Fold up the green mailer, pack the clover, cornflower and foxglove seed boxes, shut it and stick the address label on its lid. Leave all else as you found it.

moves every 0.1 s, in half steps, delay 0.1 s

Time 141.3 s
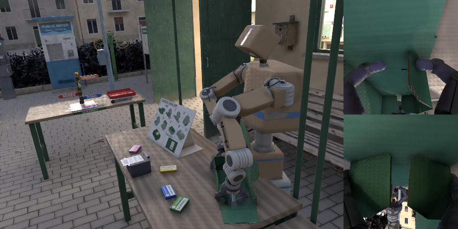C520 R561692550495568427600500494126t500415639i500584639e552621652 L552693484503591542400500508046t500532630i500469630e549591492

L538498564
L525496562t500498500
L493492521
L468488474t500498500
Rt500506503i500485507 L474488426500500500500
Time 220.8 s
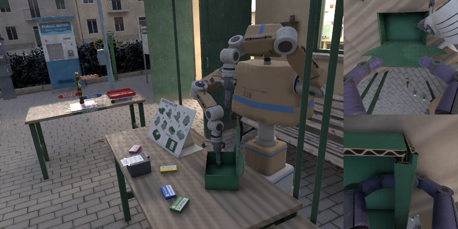C520 R553697568507600499519499598004t500489628i500510631e533599612 L559604540492599494515508599059t500538638i500462639e622533534

R495498514500508500500 B499495519
R495498514501508502500 L502498501 B499495520
R494498516501508502500t500507495i500493497 B500495521
R494498516498508501500 B500494522
R494498514498508501500 B499494522
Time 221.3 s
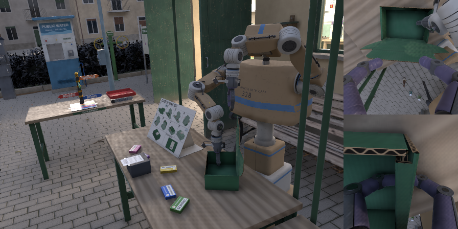C520 R553697569506600500519499598004t500489628i500510631e529599610 L563604537492599493508508599059t500538638i500462639e626533536

R494498516500510500500 B498494523
R495496518500510500500 B499494523
R494496516500510500500 B499494524
R492498517500510500500 B499494525
R492498517500510500500 B499494525
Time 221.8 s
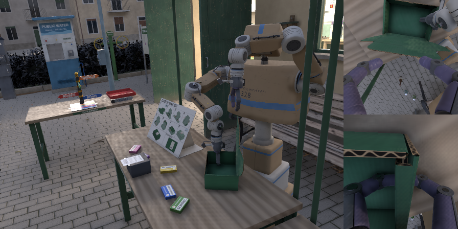C520 R553697569507600499519500598004t500489628i500510631e524600608 L567604535493599492501508600059t500538638i500462639e630533539

R495498518500510500500 B499493525
R494498516501510502500 B499493525
R493498519501510502500 B499494525
R493498519500510500500 B499494525
R493498519500510500500 B499493526
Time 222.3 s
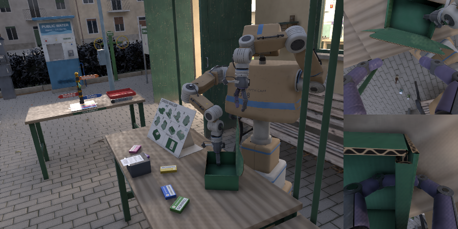C520 R553697569506600499519499598004t500489628i500510631e519600605 L572604532494599492492508599059t500538638i500462639e635533542

R495498518500510500500e490496509 B499493527
R493498519500510500500 B499493526
R493498519500510500500 B499493526
R493498519500510500500 B499493526
R493498519500510500500 B499494526
